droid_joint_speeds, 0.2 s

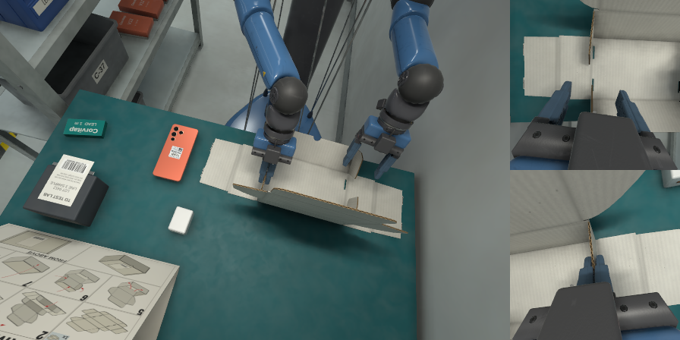R joints -29 2 91 -15 -67 33, 509 -36 58, 49 0 -87, -2 -100 -1, 6. L joints -2 -15 117 3 -76 -9, 436 196 106, 43 -6 -90, -18 -98 -2, 73. Torso joints 774. Base. Camera 765 -68 687, -39 0 -92, -22 97 10

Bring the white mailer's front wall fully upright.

[0.00, 0.00, 0.00, 0.00, 0.00, 0.00, 1.00, -0.04, -0.10, -0.36, -0.15, 0.60, 0.56, 0.22, 0.000, 0.000, 0.000, 0.00]
